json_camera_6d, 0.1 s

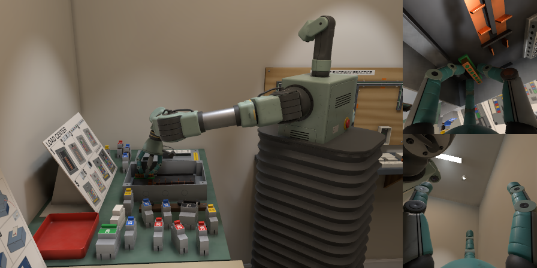R 420 -182 1533, -8 -91 -40, -40 -34 85, 142, tips 0 -82 147, 71 41 147, -71 41 147. L -227 162 1441, -28 95 17, 11 20 -97, 30, tips 0 25 147, 16 -10 145, -21 -12 147. Base. Camera 604, 1 -96 -29
{"right": {"position": [0.420, -0.182, 1.533], "rotation": [0.914, -0.231, 0.334, -0.397, -0.336, 0.854], "gripper": 0.142, "thumb": [0.000, -0.082, 0.147], "index": [0.071, 0.041, 0.147], "middle": [-0.071, 0.041, 0.147]}, "left": {"position": [-0.227, 0.162, 1.441], "rotation": [0.955, 0.251, 0.158, 0.108, 0.203, -0.973], "gripper": 0.030, "thumb": [0.000, 0.025, 0.147], "index": [0.016, -0.010, 0.145], "middle": [-0.021, -0.012, 0.147]}, "base": [0.000, 0.000, 0.000]}

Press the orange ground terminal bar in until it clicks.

{"right": {"position": [0.419, -0.182, 1.533], "rotation": [0.914, -0.232, 0.334, -0.397, -0.336, 0.854], "gripper": 0.142, "thumb": [0.000, -0.082, 0.147], "index": [0.071, 0.041, 0.147], "middle": [-0.071, 0.041, 0.147]}, "left": {"position": [-0.227, 0.164, 1.441], "rotation": [0.955, 0.250, 0.157, 0.108, 0.201, -0.974], "gripper": 0.037, "thumb": [0.000, 0.024, 0.146], "index": [0.027, -0.015, 0.148], "middle": [-0.021, -0.012, 0.147]}, "base": [0.000, 0.000, 0.000]}
